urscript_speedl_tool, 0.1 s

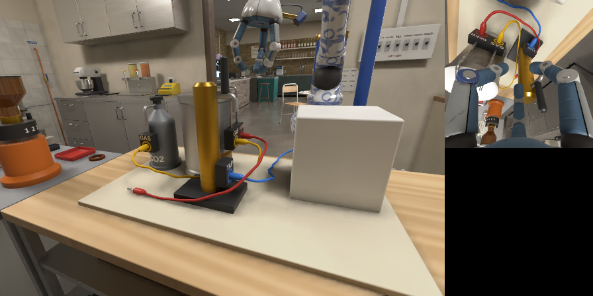R 76 -10 533, -16 99 -2, -38 -8 -92, 37, tips 0 -27 147, 23 13 147, -23 13 147. Base. Camera 1114, -1 34 94, 100 4 0

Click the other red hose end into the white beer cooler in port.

speedl(in_tool([0.000, 0.000, 0.000, 0.00, 0.00, 0.00]), a=5)
rq_move(188)
set_thumb([0.000, 0.000, 0.000])
set_index([0.000, 0.000, 0.000])
set_middle([0.000, 0.000, 0.000])
set_base([0.020, -0.183, -0.01])
